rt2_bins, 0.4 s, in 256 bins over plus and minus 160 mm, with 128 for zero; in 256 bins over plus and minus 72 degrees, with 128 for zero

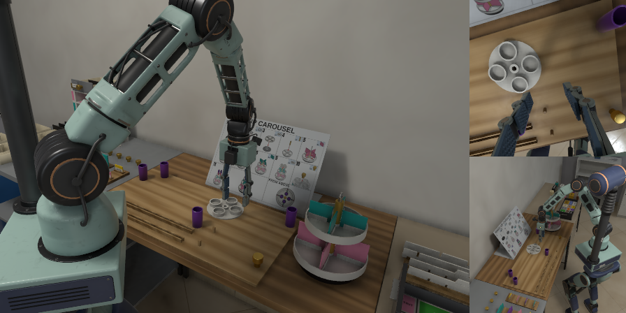R 414 289 112, 0 -1 -100, 70 -71 1, 60. Base. Camera 159 -562 639, 25 88 -40, 97 -26 5

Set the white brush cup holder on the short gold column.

0 101 166 106 128 128 128 144 128 128 128
